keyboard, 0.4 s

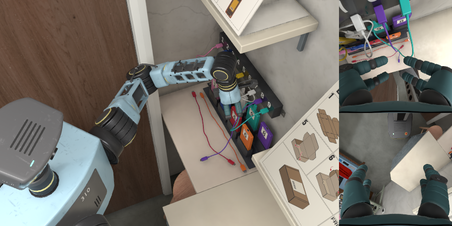R -128 675 122, 0 100 0, 49 0 87, 112, tips 19 -66 131, 19 66 131, -19 66 131, -19 -66 131. L 161 931 705, 21 98 3, 5 2 -100, 26, tips 18 21 109, 19 -21 109, -19 -21 110, -19 21 109. Base. Camera 1240, -5 80 60, 100 6 0

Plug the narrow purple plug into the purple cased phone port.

R> a1 L> a45 f25 s10 i4 e35 l8
